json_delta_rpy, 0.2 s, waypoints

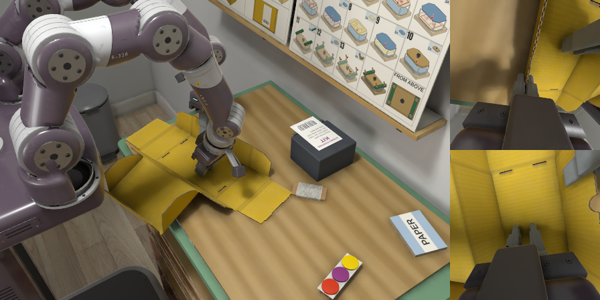R 383 -112 28, -12 41 -90, 96 28 0, 22. L 450 -7 52, -20 -7 -98, -93 -29 21, 7. Base. Camera 43 -857 814, 35 66 -67, 85 -52 -6

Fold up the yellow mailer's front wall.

{"right": {"position": {"x": 2.6, "y": 4.3, "z": 10.0}, "rotation": {"roll": 0.1, "pitch": -0.4, "yaw": -0.2}, "grip": 0.31}, "left": {"position": {"x": 0.5, "y": 0.4, "z": 0.1}, "rotation": {"roll": 0.0, "pitch": -0.1, "yaw": 0.0}, "grip": 0.00}, "base": {"forward": 0.5, "left": -0.3, "turn_left": 0.0}}
